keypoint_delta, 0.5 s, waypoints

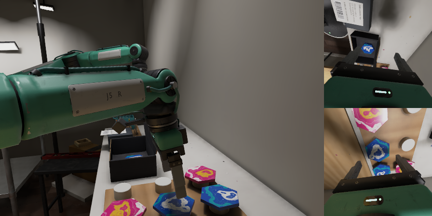R 17 237 434, 15 99 4, -22 -1 98, 104. L -92 118 910, 4 98 -20, 98 0 22, 104. Base. Camera 345, -1 17 99, 100 3 0

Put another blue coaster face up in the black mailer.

R500560503491502497505501499 L500500500 B500500500
